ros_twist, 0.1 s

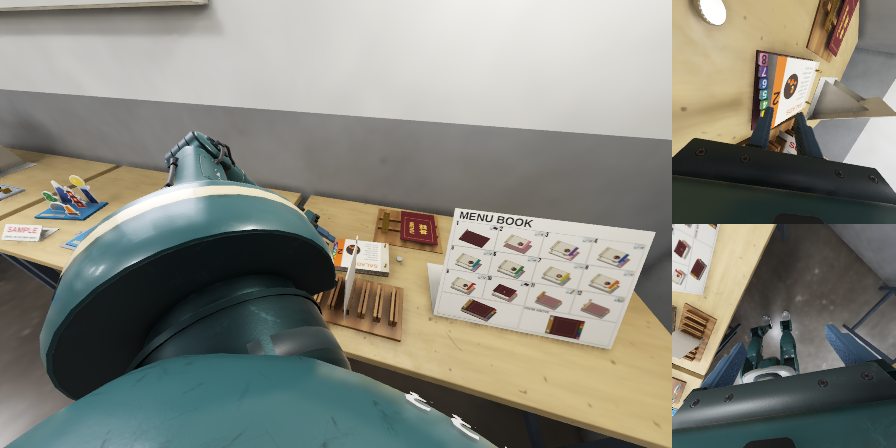R 375 -182 457, 0 0 -100, 0 -100 0, 110. L 331 547 69, 61 -55 -56, 41 -39 83, 29. Base. Head 59 40. Camera 73 73 602, 40 65 -64, 86 -52 0

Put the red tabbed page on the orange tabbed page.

right_twist: {linear: {x: 0.000, y: 0.000, z: 0.000}, angular: {x: 0.00, y: 0.00, z: 0.00}}
right_gripper: {position: 0.110}
left_twist: {linear: {x: -0.049, y: -0.094, z: 0.177}, angular: {x: 0.15, y: -0.62, z: -1.47}}
left_gripper: {position: 0.029}
cmd_vel: {linear: {x: 0.000, y: 0.000}, angular: {z: 0.00}}
head: {pan: 0.00, tilt: 0.00}
